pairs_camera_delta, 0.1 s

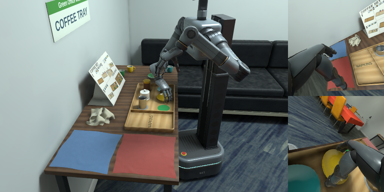R 159 5 1715, 8 86 50, 47 41 -78, 96, tips 17 -16 120, 28 100 125, 6 102 124, -17 99 121. L 125 -130 1226, 2 87 49, 98 -12 17, 96, tips 17 13 122, 29 -106 123, 6 -107 125, -18 -107 121. Base. Camera 868, -2 -87 -49

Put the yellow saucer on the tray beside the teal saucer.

R: position x=+0 y=+2 z=+1 grip=-11 thumb thumb_x=-1 thumb_y=+6 thumb_z=+1 index index_x=+0 index_y=-11 index_z=+2 middle middle_x=+0 middle_y=-2 middle_z=+0 ring ring_x=-1 ring_y=-2 ring_z=+0 | L: position x=+0 y=+0 z=+0 | base forward=+0 left=+0 turn_left=+0.0
